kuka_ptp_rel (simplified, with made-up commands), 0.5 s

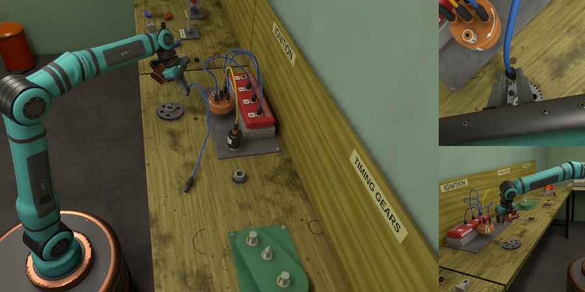R joints -42 6 93 -26 73 -102, 640 390 976, 38 -22 -90, -51 -86 0, 15. Camera 513 -836 1884, 16 69 -71, 98 -19 3

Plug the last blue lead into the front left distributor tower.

PTP_REL {A1 1.82, A2 2.06, A3 -0.77, A4 -8.94, A5 -12.33, A6 -7.79}
GRIP(0.1)
